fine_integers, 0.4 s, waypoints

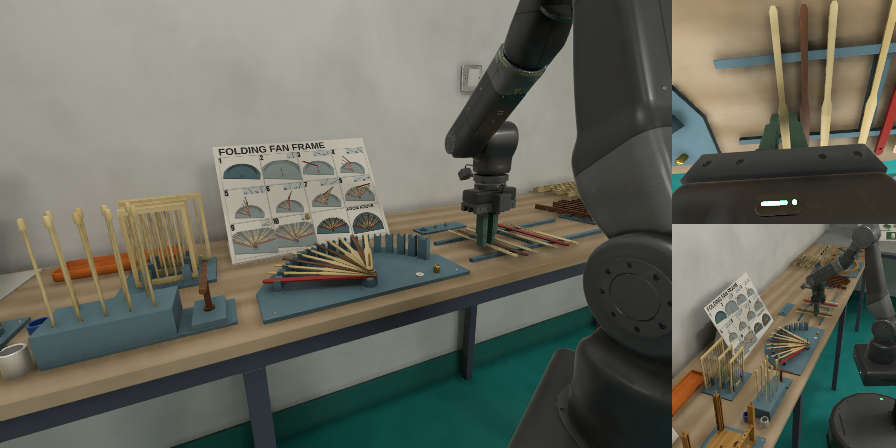R 353 -294 16, 0 0 -100, -41 -91 0, 13. Base. Camera 97 425 266, 70 -67 -27, -70 -71 -6
35286,-29363,1628,-30714,6540,-17,1319,0,0,0

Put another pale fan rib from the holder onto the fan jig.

40462,-18759,8822,-29801,10096,-120,920,2,2,1
